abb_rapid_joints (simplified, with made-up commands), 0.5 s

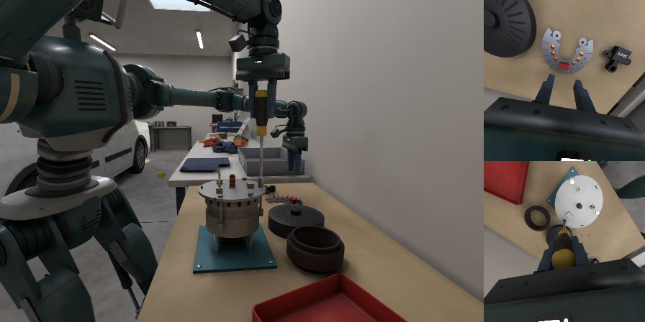R joints 121 0 -115 63 -50 84 158, 505 33 330, 0 3 -100, -97 23 0, 29. L joints 86 43 -95 64 -89 82 -132, 574 339 134, 0 0 -100, -46 89 0, 38. Torso joints 404. Base. Camera 595 -518 327, -24 95 -19, 97 24 0
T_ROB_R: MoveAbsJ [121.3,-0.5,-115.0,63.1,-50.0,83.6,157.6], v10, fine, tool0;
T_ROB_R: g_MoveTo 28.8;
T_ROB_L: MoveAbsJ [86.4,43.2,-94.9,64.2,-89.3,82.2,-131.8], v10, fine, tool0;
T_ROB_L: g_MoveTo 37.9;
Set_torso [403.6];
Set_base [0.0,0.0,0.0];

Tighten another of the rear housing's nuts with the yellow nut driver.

T_ROB_R: MoveAbsJ [119.3,0.2,-110.0,61.9,-54.4,87.2,128.0], v40, fine, tool0;
T_ROB_R: g_MoveTo 0.0;
